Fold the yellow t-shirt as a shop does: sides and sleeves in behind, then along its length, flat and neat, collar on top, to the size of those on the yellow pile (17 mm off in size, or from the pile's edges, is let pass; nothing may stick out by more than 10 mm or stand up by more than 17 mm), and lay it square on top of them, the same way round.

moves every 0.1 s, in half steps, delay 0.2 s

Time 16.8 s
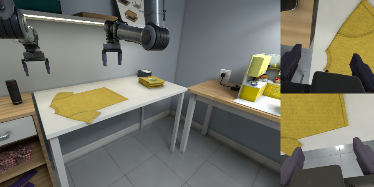C522 R457544471500600500577500563094e514501402 L348560454500600500577500563094e390494375

hold
R504504509
R511510523
R517512533
R520514538
R523516541
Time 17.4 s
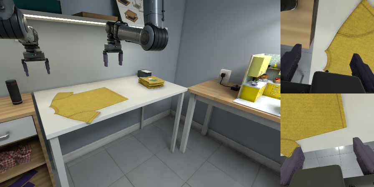C522 R459545475500600500577500563094e512501403 L348560454500600500577500563094e390494375

R528514548
R533514551
R536512554
R542510555
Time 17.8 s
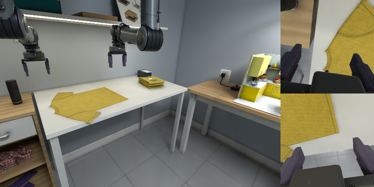C522 R464548484500600500577500563094e508502405 L348560454500600500577500563094e390494375

R546508558
R550506559
R555504561
R561500562
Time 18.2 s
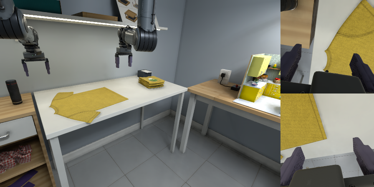C522 R475551498500600500577501563094e503503413 L348560454500600500577500563094e390495375

R565496563
R569492562
R574488561
R576486559
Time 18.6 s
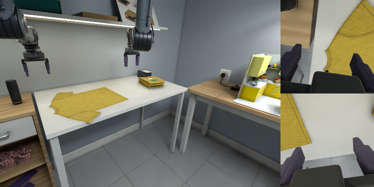C522 R487551510500600500577501563094e500503420 L348560454500600500577500563094e390495375

R576482559
R579480558
R580476554
R581474550
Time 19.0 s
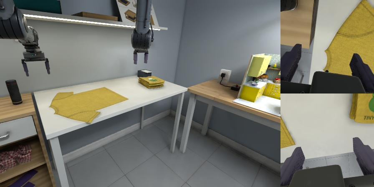C522 R504547524500600500577501563094e500502433 L348560454500600500577500563094e390495375

R579474548
R576472545
R572472542
R569474537
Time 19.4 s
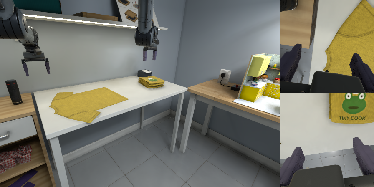C522 R522542535500600500577501563094e505499446 L348560454500600500577500563094e390495375

R564474534
R559474530
R553476527
R537484517
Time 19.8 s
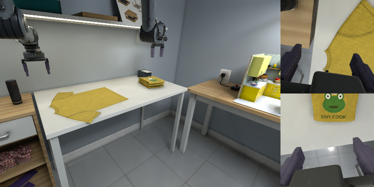C522 R539535544500600500577500563094e512493459 L348560454500600500577500563094e390494375

hold
R500500500
hold
hold
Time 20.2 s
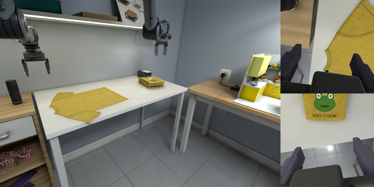C522 R543533546500600500577500563094e515491462 L348560454500600500577500563094e390494375

R491506496500496500500 L500500498500504500500
R474514488500490500495 L501502496500508500495
R460520480500486500500 L502506492500512500500
R454520479500484500492 L504506491500516500492
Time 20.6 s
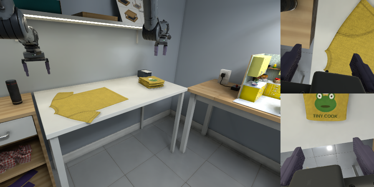C522 R542533546500600500576500565094e515492461 L348560454500600500579500562094e390495375

R452522476500482500500 L504506491500518500500
R449524473500480500497 L504504493500518500497
R443526472500478500500 L502504490500518500500
R439526471500476500496 L505506489500520500496
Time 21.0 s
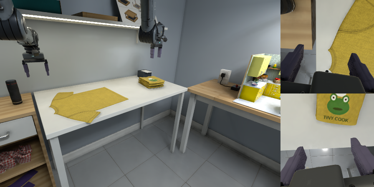C522 R530539540500600500565500576083e508496453 L349561452500600500587500550083e391496373

R436528466500474500500 L505508489500522500500
R433530463500474500495 L505508489500524500495
R429530462500472500500 L505508489500524500500
R427530460500472502496 L505508487500526500496
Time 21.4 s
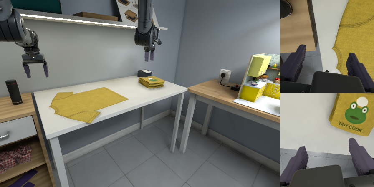C522 R516545532500600500549500587074e503500444 L350563449500600500594500535074e391497370

R428530458500472502500 L505508487500526500500
R424530457500470500495 L506508485500526500495
R422530455500468500500 L506508485500528500500
R423528453500468500496 L505508487500528500496
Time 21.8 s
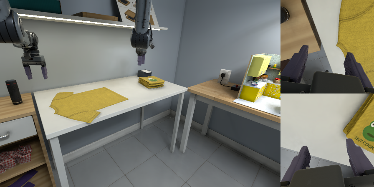C522 R499552523500600500528500596065e499502434 L351564446500600500599500515065e392498367

R423528453500468500500 L505508487500528500500
R423528453500468502495 L508510485500528500495
R423526451500468502500 L506510485500528500500
R424524449500468500496 L506508485500528500496
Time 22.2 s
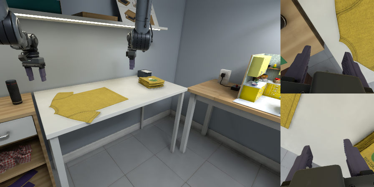C522 R482558512500600500503500600056e499503426 L352566443500600500600500493056e392499364

R426524449500468500500 L505508487500528500500
R428524450500470502495 L507510487500528500495
R430522450500470502500 L507508487500526500500
R430520450500470500496 L505508487500526500496
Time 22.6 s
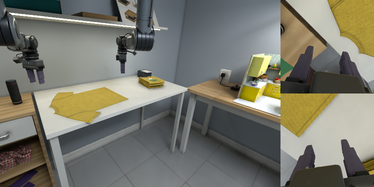C522 R465564501500600501479499598047e502503421 L353568440500600500596500471047e392499361

R434518451500472500500 L505508487500526500500
R437516454500472500497 L505508487500524498497
R441516455498474500500 L505508489500522498500
R442514457500476502497 L504506491500522500497
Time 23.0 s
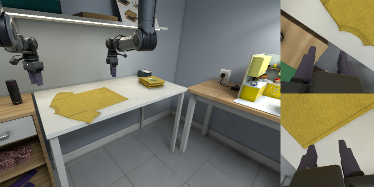C522 R450568490500600501457500590040e505503422 L355570437500600500588500453040e392500359

R446512458500476502500 L504506491500522500500
R450510459500478500497 L505506489500520500497
R453510464500480500500 L502506490500518500500
R459510465500482502500 L502504492500516500500
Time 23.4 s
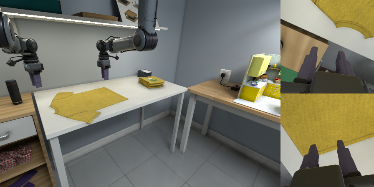C522 R439570482500600501443500582034e504503424 L356572435500600500580500440034e392500358

R464508469500482502500 L504504493500514500500
R466506471500484500500 L504504493500514500500
R476504482500490500500 L503504495500510500500
R490502491498496500497 L500502498500504500497
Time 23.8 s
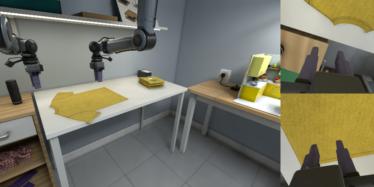C522 R429573474500600501431499573034e503503427 L356573433500600500571500430034e391500356

R500500500498500500497 L502500500500500500497
L500500500500500500497
R500500500500500500497
hold
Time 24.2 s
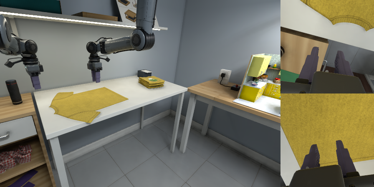C522 R428573473500600500430500572031e502503427 L356573433500600500570500429031e391500355

hold
hold
B503498500
B511492500
B523483500
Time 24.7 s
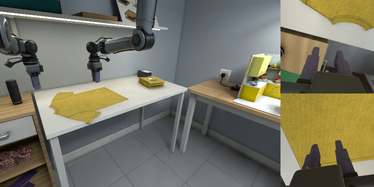C522 R428573473500600500430500571031e501503428 L356573433500600500570500428031e391500356

B533476500
B541470499
B546466499
B548464500
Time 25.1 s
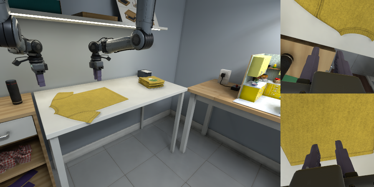C522 R427573489500600500430500572031e501503444 L356573450500600500570500428031e390500372

B547465500
B544468500
B539472499
B531477499
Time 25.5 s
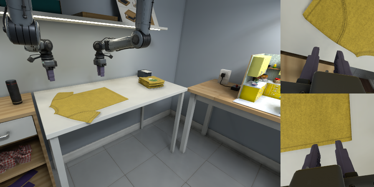C522 R426573513500600500430500572031e500503464 L355573473500600501570500428031e389500392

B520484500
B509493500
hold
L499500496
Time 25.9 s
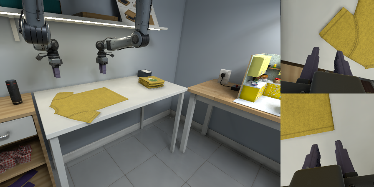C522 R426573529500600500430500572031e499503483 L354573489500600500570500428031e388500411

hold
hold
hold
R500518500 L500518500
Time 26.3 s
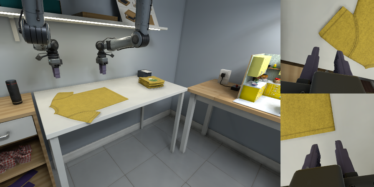C522 R426573528500600500430500572031e499503482 L354573488500600500570500428031e388500411

R500536500 L500536502
R500548500 L498548501
R500556502 L498556501
R498562501 L498562500
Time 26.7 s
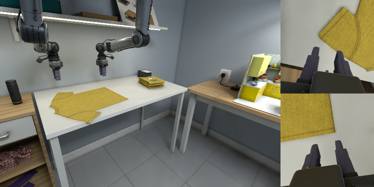C522 R425580528500600500430500572031e500503486 L354580489500600500570500428031e384499411

R500566502 L498564501
R500564502 L498564501
R500558502 L498560501
R500550500 L498550501500500500500
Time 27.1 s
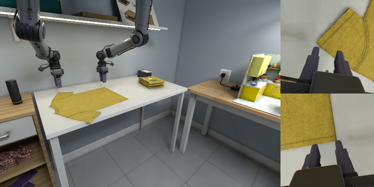C522 R425592528500600500430500572031e498502491 L353592489500600500570500428031e380498414

R498538500 L498538501
R498520500 L500520502
R500506500
L500500498
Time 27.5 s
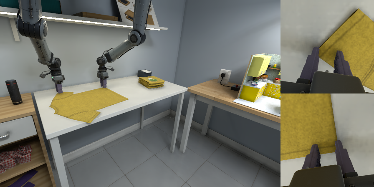C522 R425602529500600500430500572031e494500495 L353603489500600500570500428031e378495421

hold
L500500500
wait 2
R499500498
hold
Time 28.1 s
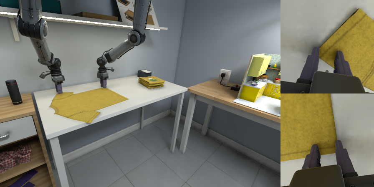C522 R425603528500600500430500572031e493500496 L353603489500600500570500428031e378495422

hold
hold
L500502500
R500502500
R500504500 L500502500
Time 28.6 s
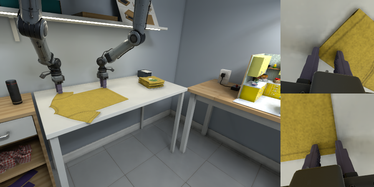C522 R425603528500600500430500572031e493500495 L353603489500600500570500428031e378495422

L500504500
hold
R500502500
hold
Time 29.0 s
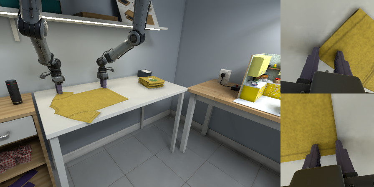C522 R425603528500600500430500572031e493500496 L353604489500600500570500428031e378495422

hold
L500502500
hold
hold
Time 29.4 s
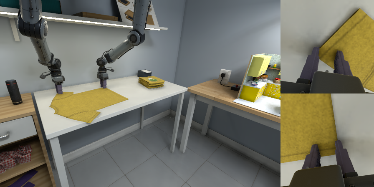C522 R425603528500600500430500572031e493500496 L353604489500600500570500428031e378495422

hold
R500502500 L500502500
R500504500 L500504500
L500504500
R500502500
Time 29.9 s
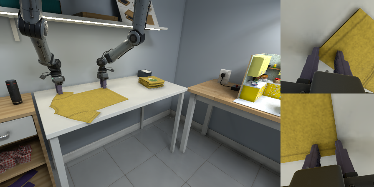C522 R425604528500600500430500572031e493500496 L353604489500600500570500428031e378494423

R500504500 L500502500
L500504500
R500502502
hold
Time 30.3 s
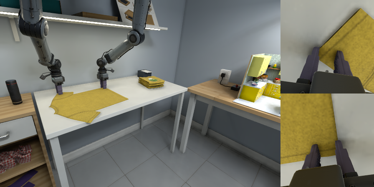C522 R425604528500600500430500572031e492500496 L353605489500600500570500428031e378494424

R500504500
L500504498
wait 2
L502506499
R500506500
L500504498
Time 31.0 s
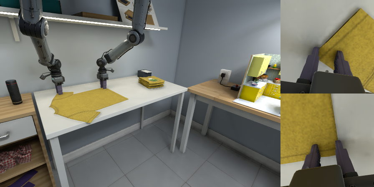C522 R425605528500600500430500572031e492500496 L353605489500600500570500428031e378494424

R502506499
hold
R502504499
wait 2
R502506499500500500494 L502504499500498500494
hold
L500504498500500500500
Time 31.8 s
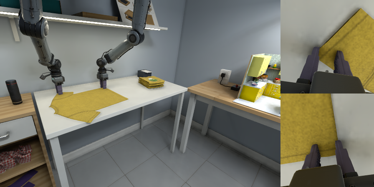C522 R425605528500600500430500572031e492500496 L353605489500600500570500428031e378494424

hold
hold
R502504499
R504504499501500502495 L503506497500500500496
R505506497 L505506495
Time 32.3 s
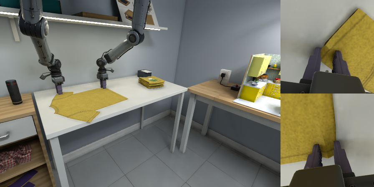C522 R425605528501600500430501572025e492500496 L353605489500600500570500429025e378494424

R507506496500500500496 L506504493498500500495
R508506494 L506506491
R508506494500500500495 L506506491500500500495
L509506490
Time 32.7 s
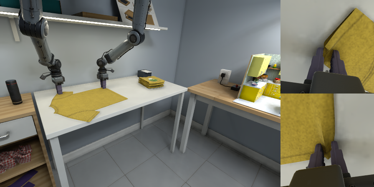C522 R425605528500600500430500571016e493500496 L353605489500600500570500429016e378494424

R508506494500500500497 L508506492500500500497
R508506492 L506506491
R508506492500500500497 L506506491498500500497
R510508492 L507508489
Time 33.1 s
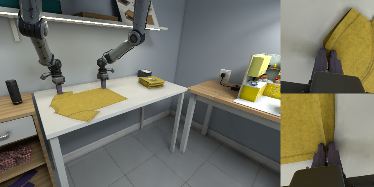C522 R426605527500600500430499571007e494501495 L354605489500600501570501429008e378495422

L507508489
R510508492 L509506490
hold
R510508494499500498490 L506508491
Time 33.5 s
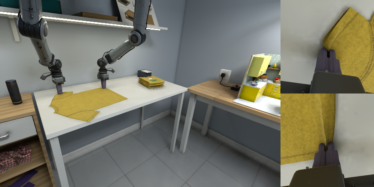C522 R426605527499600501430499571004e495501495 L354605488500600500570500429003e379495421

R507508496 L504508493
hold
hold
hold
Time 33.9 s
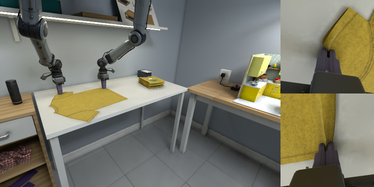C522 R426605526500600500430500571004e495501495 L355605488500600500570500429003e379496421

R507506496 L504506493
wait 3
R507502498 L504496493
R507498498500500500500 L504484493500500500500
R505492497501500502500 L501470494501500502500
R502486499503500503500 L503458495503502503500
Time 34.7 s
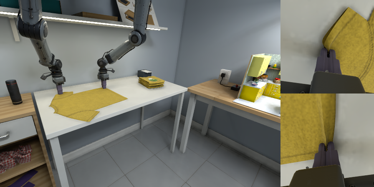C522 R427604526500600500430500571004e495501495 L355604487500600500570500429003e379496420

R505484497503500503500 L511452490505500503500
R505484495505500505500 L516450483505500505500
R508484494506500508500 L522450478505500505500
R508482492506500508500 L527450474507500506500
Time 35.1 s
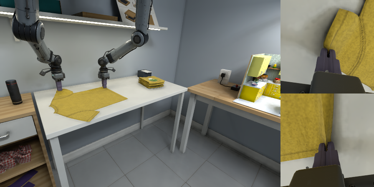C522 R428601526497600503430496571004e501501493 L357594485497600503570504429003e382500406

R509482490506500508500 L532454469506500508500
R511484488508500508500 L534460463506500508500
R513488487509500506500 L538466460508500508500
R514490485508500508500 L544472455508500508500
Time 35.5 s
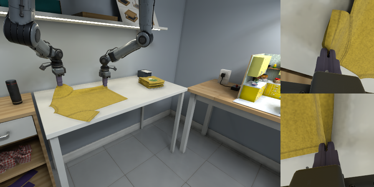C522 R430597524492599508431488571004e510501491 L363583479492599508570512429003e386501390

R514490485508500508500 L546478453508500508500
R516492483508500508500 L549484452508500508500
R514496485510500511500 L549492452508500508500
R516498485510500509500 L546498453508500508500
